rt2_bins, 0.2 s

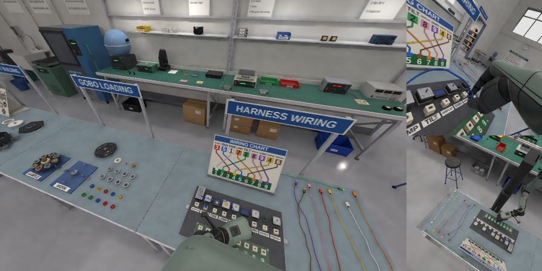R -31 -351 947, -27 -33 -91, -74 -52 41, 1, tips 18 42 149, 21 72 150, 9 54 76, -14 51 68. Base. Head -68 42. Camera 68 -78 1740, 27 -69 -67, -93 -37 0

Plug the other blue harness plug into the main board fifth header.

0 128 127 128 129 127 128 255 128 128 128 128 128 128 128 128 128 128 128 128 137 128 128 128 128
